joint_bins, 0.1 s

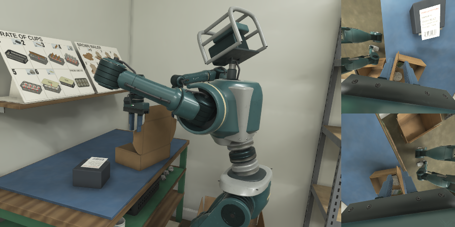R joints 117 45 -110 118 -74 83 157, 386 -171 229, 0 -3 -100, -100 -4 0, 30. L joints 118 44 -110 118 -72 83 160, 384 167 232, -1 3 -100, 100 3 -1, 30. Torso joints 361. Base. Camera -321 973 518, 53 -82 -19, -83 -55 6

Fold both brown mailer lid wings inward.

125 128 126 129 124 125 127 69 125 128 126 130 124 125 131 65 128 128 128 128
